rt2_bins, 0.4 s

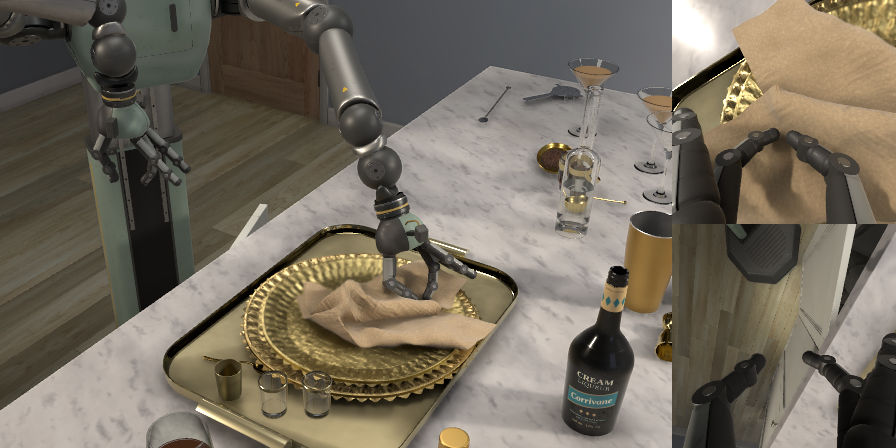R 417 -134 172, 0 -1 -100, 58 82 -1, 42, tips 0 -31 145, 23 103 129, 0 29 147, -23 99 132. L 829 252 36, 47 10 -88, -7 -99 -15, 7, tips 0 12 143, 23 -97 134, 0 -13 147, -23 -101 131. Camera 1801 -417 861, -77 40 -50, 46 89 0

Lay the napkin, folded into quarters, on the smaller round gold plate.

0 128 129 128 128 128 128 170 128 128 128 128 128 128 128 128 128 128 128 128 125 111 128 130 127 128 216 128 131 129 128 128 127 128 128 128 128 127 127
